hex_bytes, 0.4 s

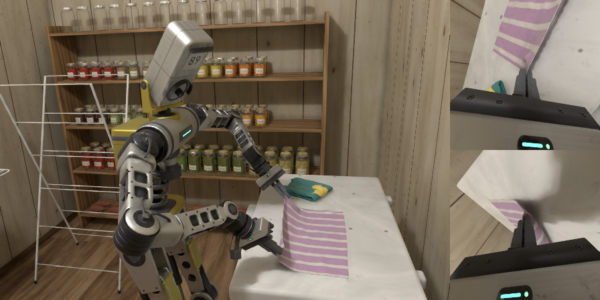R 126 629 1000, 71 69 16, -67 59 44, 2. L 211 628 1375, 60 71 -37, -77 63 -4, 2. Base. Camera 1535, -1 30 95, 100 4 0

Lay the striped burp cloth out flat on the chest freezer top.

8569537CC7AD8017F0FFF7C49557CF7AD8047FAFFF800800800
